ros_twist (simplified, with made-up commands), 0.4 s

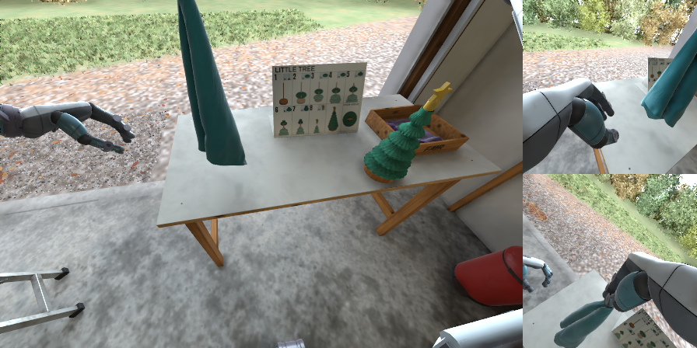R 701 56 555, 0 1 -100, 94 35 1, 0, tips 20 51 153, 30 61 154, 4 59 154. L 667 295 239, -12 -63 -77, -98 19 -1, 31, tips 21 -32 153, 30 -84 154, 6 -84 155. Base. Head -10 50. Camera 218 -14 565, 63 -11 -77, -18 -98 0

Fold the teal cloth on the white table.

right_twist: {linear: {x: 0.000, y: 0.000, z: 0.000}, angular: {x: 0.00, y: 0.00, z: 0.00}}
right_gripper: {position: 0.000}
right_thumb: {thumb_x: 0.000, thumb_y: 0.000, thumb_z: 0.000}
right_index: {index_x: 0.000, index_y: 0.000, index_z: 0.000}
right_middle: {middle_x: 0.000, middle_y: 0.000, middle_z: 0.000}
left_twist: {linear: {x: 0.000, y: 0.000, z: 0.000}, angular: {x: 0.00, y: 0.00, z: 0.00}}
left_gripper: {position: 0.031}
left_thumb: {thumb_x: 0.000, thumb_y: 0.000, thumb_z: 0.000}
left_index: {index_x: 0.000, index_y: 0.000, index_z: 0.000}
left_middle: {middle_x: 0.000, middle_y: 0.000, middle_z: 0.000}
cmd_vel: {linear: {x: 0.000, y: 0.000}, angular: {z: 0.000}}
head: {pan: 0.00, tilt: 0.00}
